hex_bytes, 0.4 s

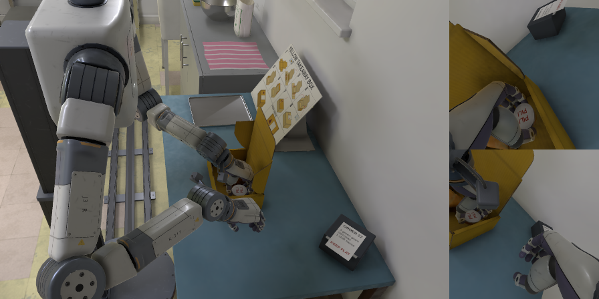R 117 828 613, 12 99 7, 87 -14 47, 28, tips 15 25 124, 21 68 125, 4 69 125, -13 69 121, -27 71 109. L 122 908 806, -1 100 1, -99 0 -17, 43, tips 15 -18 124, 21 -74 125, 4 -76 125, -12 -71 122, -28 -72 109. Base. Camera 1761, 5 67 74, 100 -8 0

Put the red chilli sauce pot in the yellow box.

800800800800800800B708008008008008008008008008008008008008008008008057F7924800800800B64800800800800800800800800800800800800800800800800800800
